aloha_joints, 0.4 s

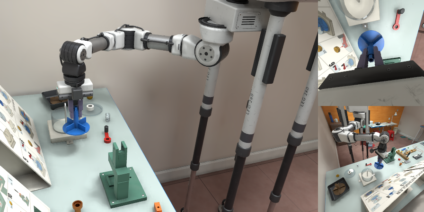R joints 52 85 -84 103 86 -97 138, 745 -2 156, 1 0 -100, -100 -6 -1, 17. Torso joints 645. Base. Camera 870 985 743, -36 -80 -48, -93 36 8
[0.900, 1.481, -1.463, 1.802, 1.501, -1.686, 2.401, 0.15, 0.645, 0.000, 0.000, 0.000]

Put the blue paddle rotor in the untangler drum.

[1.003, 1.549, -1.383, 1.718, 1.567, -1.754, 2.021, 0.00, 0.646, 0.000, 0.000, 0.000]
